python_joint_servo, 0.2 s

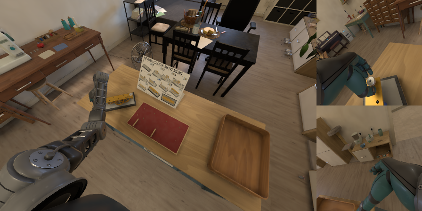R joints -56 11 68 144 54 -58 86, 255 -553 293, 78 25 -57, 9 -95 -29, 96, tips 15 -12 123, 21 106 124, 4 106 125, -13 107 122. L joints 20 26 37 69 -29 -114 105, 326 701 95, 0 1 -100, 93 -37 0, 32, tips 15 -23 124, 24 -70 125, 6 -71 125, -10 -41 66. Torso joints 417. Base. Head 36 59. Camera 215 40 786, 42 31 -85, 59 -81 0
right.servo_j([-0.974, 0.184, 1.194, 2.510, 0.950, -1.012, 1.508])
right.gripper.move(0.096)
right.move_thumb(0.015, -0.012, 0.123)
right.move_index(0.021, 0.106, 0.124)
right.move_middle(0.004, 0.106, 0.125)
right.move_ring(-0.013, 0.107, 0.122)
left.servo_j([0.348, 0.453, 0.645, 1.211, -0.515, -1.988, 1.827])
left.gripper.move(0.032)
left.move_thumb(0.015, -0.023, 0.124)
left.move_index(0.024, -0.070, 0.125)
left.move_middle(0.006, -0.071, 0.125)
left.move_ring(-0.010, -0.041, 0.066)
torso.move(0.417)
base.move(0.000, 0.000, 0.000)
head.move(0.629, 1.024)

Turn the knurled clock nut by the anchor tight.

right.servo_j([-0.974, 0.185, 1.193, 2.510, 0.949, -1.013, 1.509])
left.servo_j([0.348, 0.454, 0.646, 1.211, -0.511, -1.988, 1.821])
left.move_thumb(0.015, -0.024, 0.124)
head.move(0.628, 1.024)
